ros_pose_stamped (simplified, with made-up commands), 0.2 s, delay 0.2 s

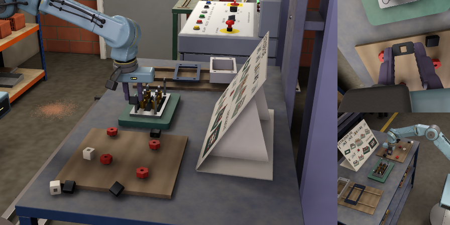R 706 -25 113, 3 13 -99, 100 3 3, 27. Base. Camera 1021 -1163 615, -16 89 -43, 98 17 0
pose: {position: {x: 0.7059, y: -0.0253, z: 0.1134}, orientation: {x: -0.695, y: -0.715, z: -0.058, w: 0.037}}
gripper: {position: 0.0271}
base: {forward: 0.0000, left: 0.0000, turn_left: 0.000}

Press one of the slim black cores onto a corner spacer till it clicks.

pose: {position: {x: 0.7065, y: 0.0520, z: 0.1295}, orientation: {x: -0.670, y: -0.666, z: -0.232, w: 0.230}}
gripper: {position: 0.0001}
base: {forward: 0.0000, left: 0.0001, turn_left: 0.000}
